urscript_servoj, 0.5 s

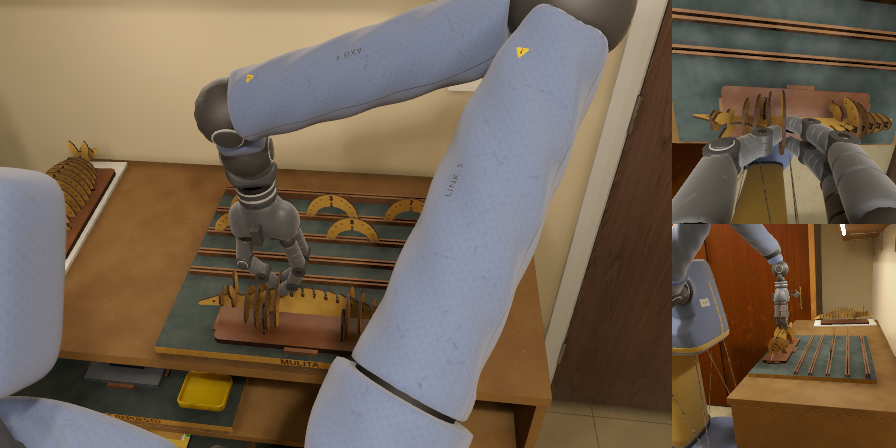R joints 130 24 -117 126 -66 24 -82, 587 -71 138, 2 -8 -100, -1 -100 8, 0, tips 0 -12 176, 15 10 178, -15 10 178. Torso joints 589. Base. Camera -147 -307 905, 75 14 -65, 14 -99 -4
servoj([2.2695, 0.4203, -2.0431, 2.2004, -1.1598, 0.4113, -1.4381])
rq_move(255)
set_thumb([0.000, -0.012, 0.176])
set_index([0.015, 0.010, 0.178])
set_middle([-0.015, 0.010, 0.178])
set_torso([0.589])
set_base([0.000, 0.000, 0.0000])

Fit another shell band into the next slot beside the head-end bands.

servoj([2.2987, 0.4280, -2.0237, 2.1918, -1.1786, 0.4549, -1.4508])
rq_move(241)
set_thumb([0.000, -0.016, 0.175])
set_index([0.015, 0.015, 0.178])
set_middle([-0.015, 0.016, 0.178])
set_base([0.000, 0.000, -0.0001])
